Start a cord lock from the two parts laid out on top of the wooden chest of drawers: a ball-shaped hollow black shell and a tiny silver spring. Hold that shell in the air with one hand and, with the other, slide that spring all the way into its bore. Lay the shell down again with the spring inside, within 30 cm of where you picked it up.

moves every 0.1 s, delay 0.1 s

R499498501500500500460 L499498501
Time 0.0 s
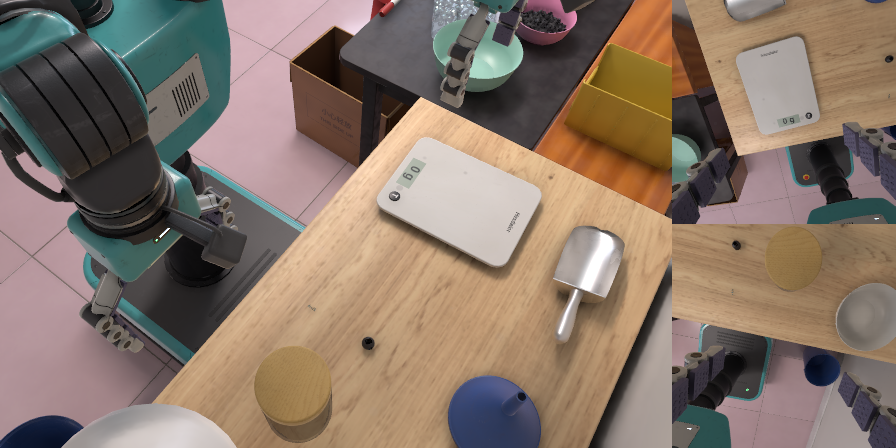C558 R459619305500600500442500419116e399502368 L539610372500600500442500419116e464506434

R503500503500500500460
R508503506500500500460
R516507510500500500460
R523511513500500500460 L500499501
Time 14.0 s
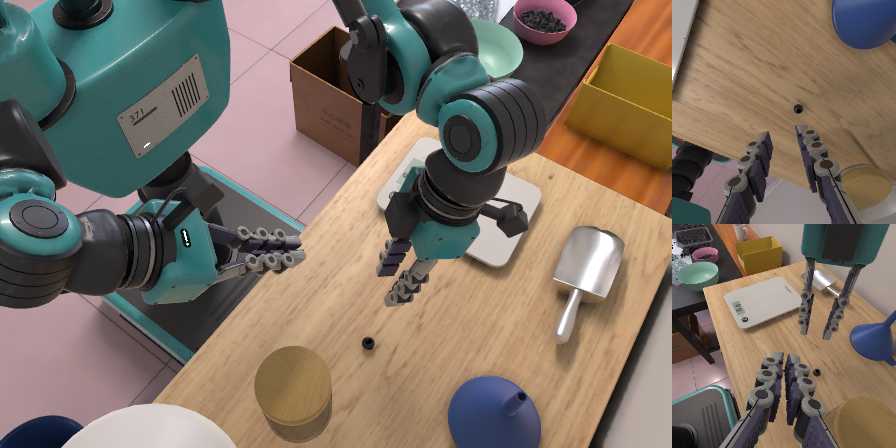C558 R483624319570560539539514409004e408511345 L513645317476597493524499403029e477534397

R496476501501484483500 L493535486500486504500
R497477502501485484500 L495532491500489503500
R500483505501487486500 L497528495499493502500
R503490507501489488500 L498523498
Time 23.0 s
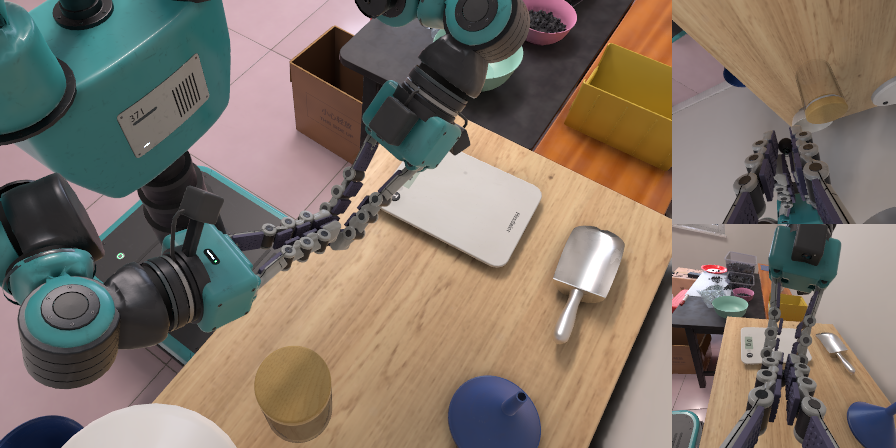C558 R493619322571538559564500423004e416520335 L498624326446571455563500423016e476519415

hold
hold
hold
hold
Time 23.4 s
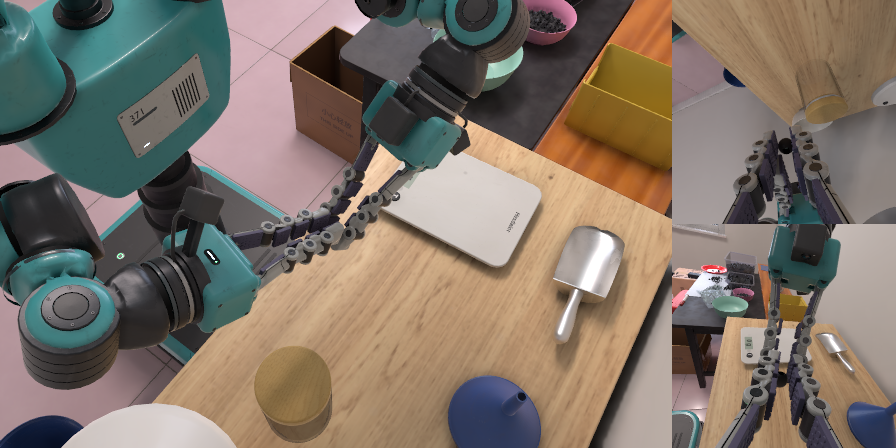C558 R493619322571538559564500423011e416520335 L498624326446571455563500423016e476519415

hold
R499497500
R497493499
R493489496 L500501502
R489484494 L500507502
R485481490 L500514502501500498500
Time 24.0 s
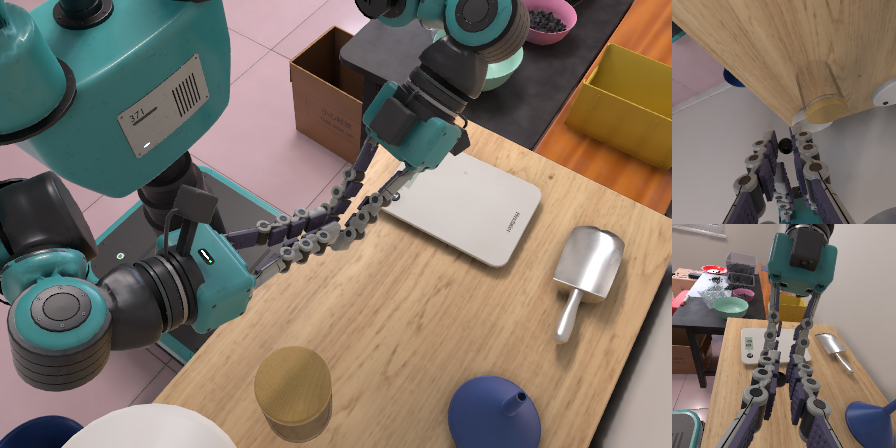C558 R491616321571538559564500423011e414518336 L498625327446571455563500423016e476520414

R482478487 L500521501503500496500
R478476483500500500539 L500527501506500493500
R475474481 L499533501509500490500
R474474481 L498540501511500487500
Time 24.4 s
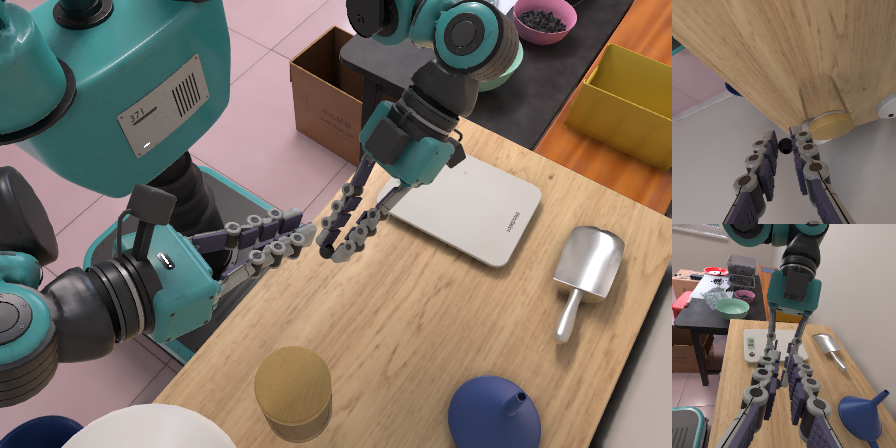C558 R484608315571538559564500423012e408514339 L498634327451577459563500423016e477522411

R476476482 L498546500512499485500
R479479484 L498549500513499484500
R483482487 L498548500513500484500
R486486490 L498545500512500485500
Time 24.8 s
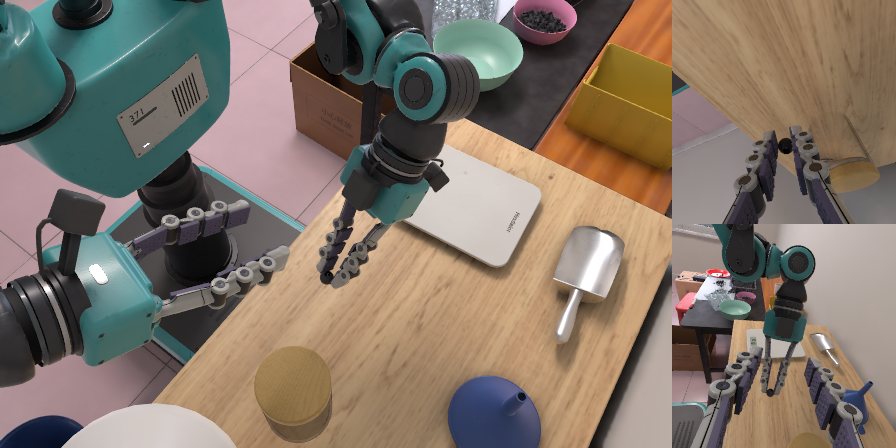C558 R476601308571538559564500423050e402512341 L497652326466590472564500423016e476527403

R490489494 L498540500510500487500
R494493496 L499534500507500491500
R497496499 L500529501504500495500
L500522501
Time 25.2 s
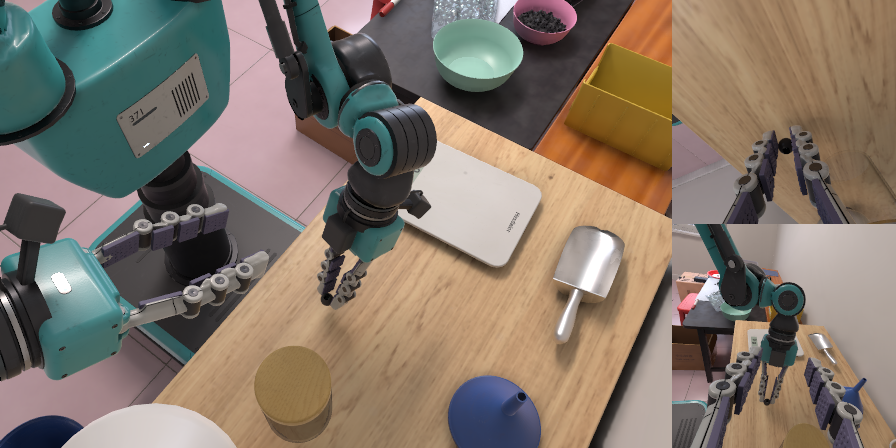C558 R473599306571538559564500423050e401511342 L497665326477595481564500423016e475534396

R500498502 L500515502
L500508501
hold
L500500501
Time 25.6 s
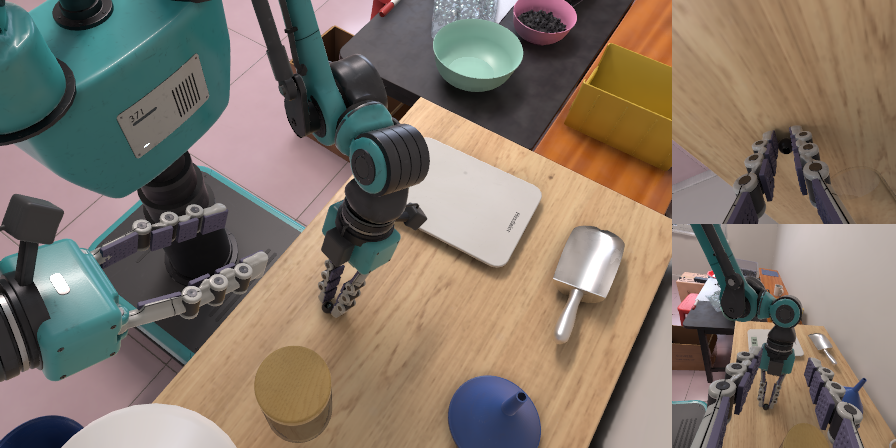C558 R473599306571538559564500423050e401511342 L497670326477596481564500423016e476537394

hold
hold
L500499501500500500513
hold
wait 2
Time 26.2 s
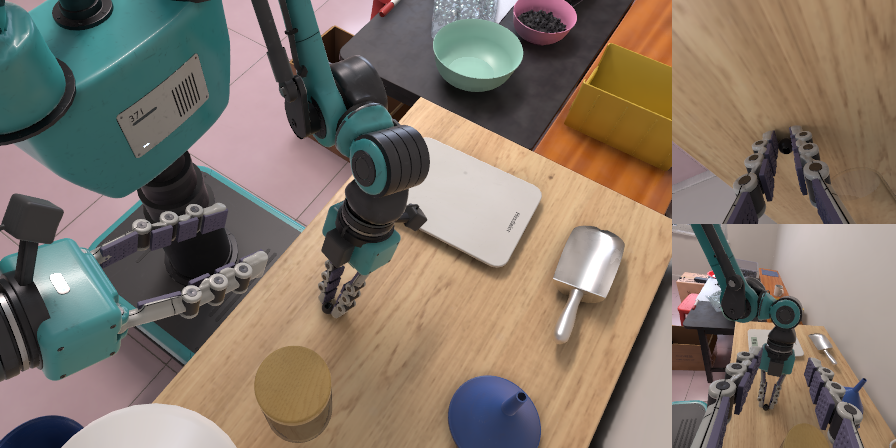C558 R473599306571538559564500423050e401511342 L497670326477596481564500423027e476537394

hold
hold
L499497501
L499493501
L500485501
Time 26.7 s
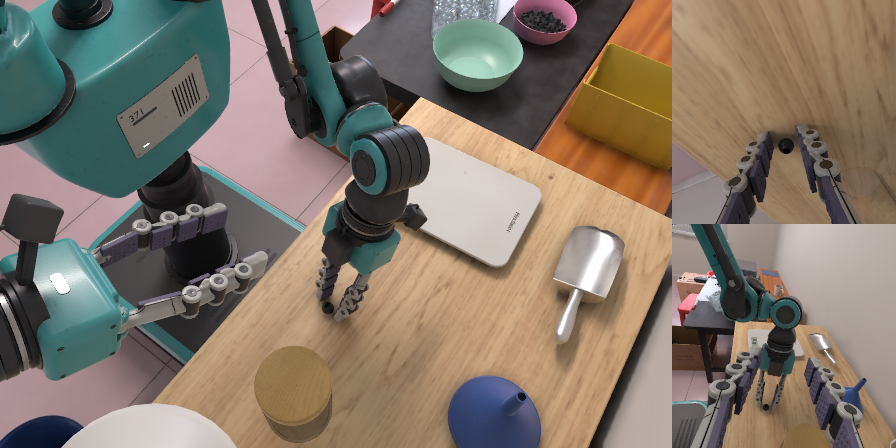C558 R473599306571538559564500423050e401511342 L497670326477596482564500423029e476537394

L500476502
L501468503500500500521
L503461504
L504458505
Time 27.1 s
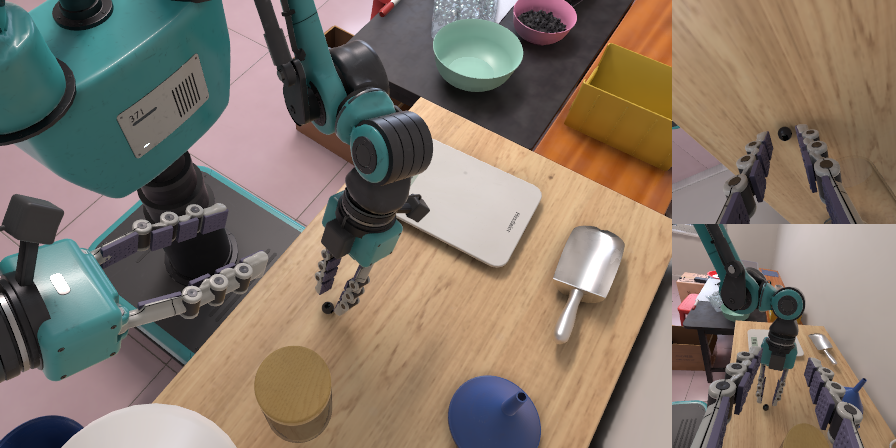C558 R473599306571538559564500423050e401511342 L497662326477596482564500423029e474530398

L505460506
L505467506
L505476505
L503484504
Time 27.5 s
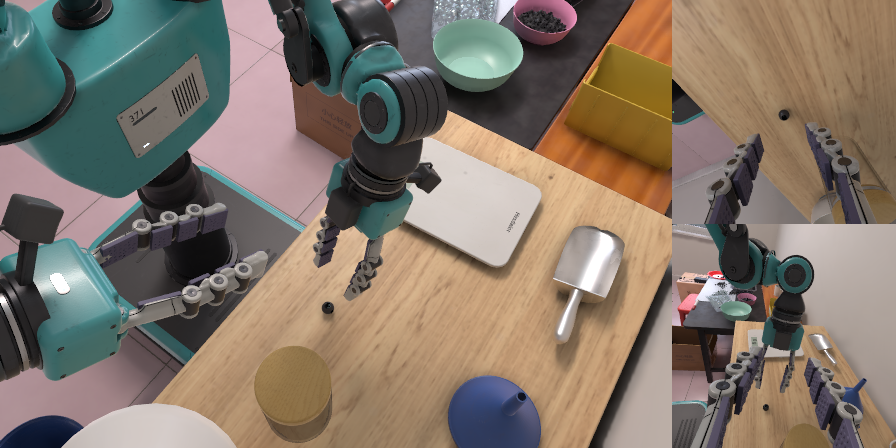C558 R473599306571538559564500423050e401511342 L499649327477596482564500423050e471523404

hold
hold
L500498501
hold
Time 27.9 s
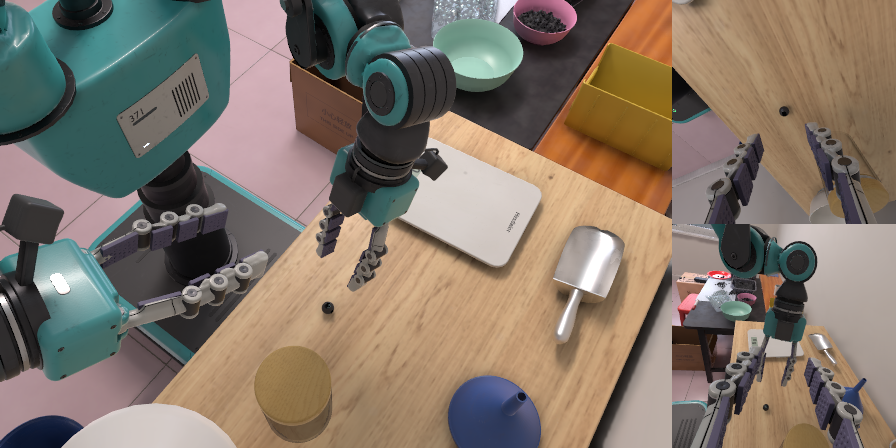C558 R473599306571538559564500423050e401511342 L499646328477596482564500423050e470522406

hold
hold
hold
hold
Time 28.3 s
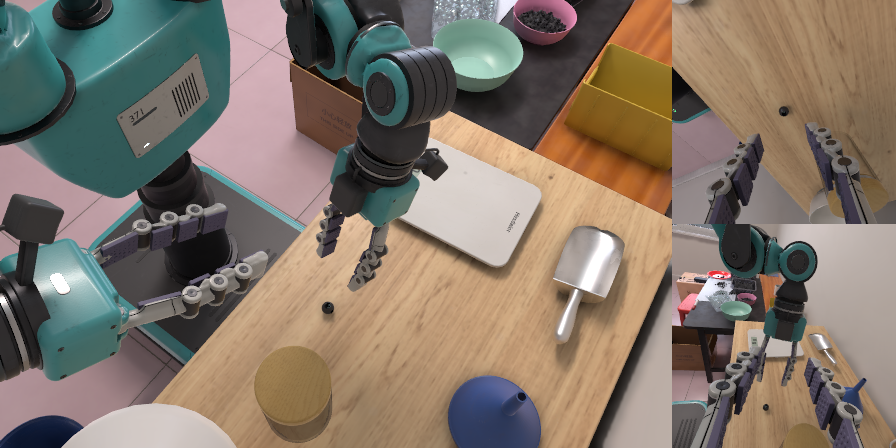C558 R473599306571538559564500423050e401511342 L500646328477596482564500423050e470522406

hold
hold
hold
hold
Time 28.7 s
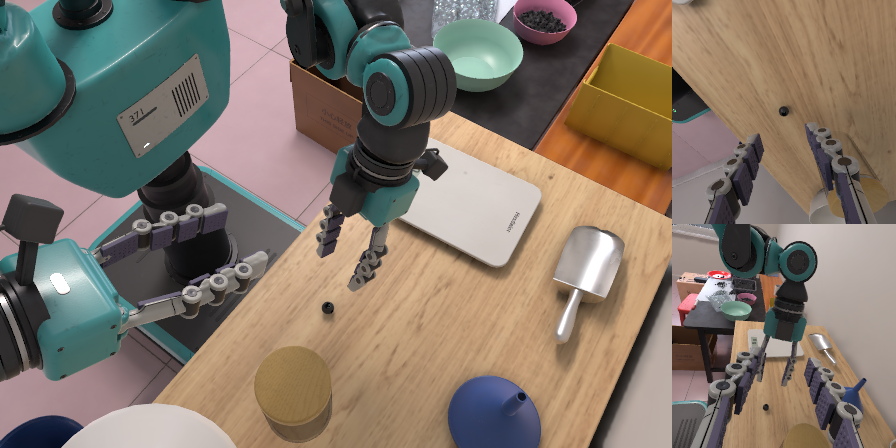C558 R473599306571538559564500423050e401511342 L500646328477596482564500423050e470522406

done
